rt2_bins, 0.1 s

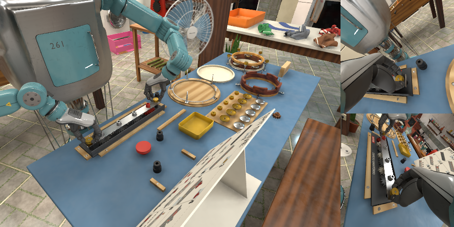R 340 -122 54, 0 0 -100, 66 75 0, 16, tips 12 31 123, 24 61 125, 5 62 125. L 343 221 54, 0 0 -100, 86 50 0, 16, tips 13 -30 124, 23 -59 124, 7 -64 126. Base. Camera 883 -347 560, -50 62 -60, 77 63 1

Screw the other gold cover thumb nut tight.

0 128 128 128 128 128 128 252 129 128 128 128 128 128 128 128 128 128 128 128 128 128 128 253 128 128 128 128 128 128 128 128 128 128 128 128
